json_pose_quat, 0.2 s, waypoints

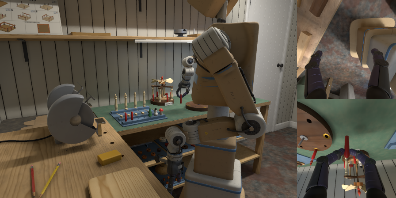R 320 -549 900, 30 -39 -87, 82 57 3, 9, tips 0 -12 146, 0 14 146. L 130 290 705, 0 0 -100, 0 -100 0, 126, tips 0 75 146, 0 -74 147. Base. Camera -58 967 1263, 39 -89 -24, -92 -40 -1
{"right": {"position": [0.320, -0.549, 0.900], "rotation": [0.230, 0.454, 0.854, -0.107], "gripper": 0.009, "thumb": [0.000, -0.012, 0.146], "index": [0.000, 0.014, 0.146]}, "left": {"position": [0.130, 0.290, 0.705], "rotation": [0.001, -1.000, 0.000, 0.001], "gripper": 0.126, "thumb": [0.000, 0.075, 0.146], "index": [0.000, -0.074, 0.147]}, "base": [0.000, 0.000, 0.000]}

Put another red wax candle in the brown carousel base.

{"right": {"position": [0.288, -0.588, 0.892], "rotation": [0.221, 0.501, 0.828, -0.123], "gripper": 0.000, "thumb": [0.000, -0.003, 0.142], "index": [0.000, 0.000, 0.140]}, "left": {"rotation": [0.001, -1.000, 0.000, 0.000]}}
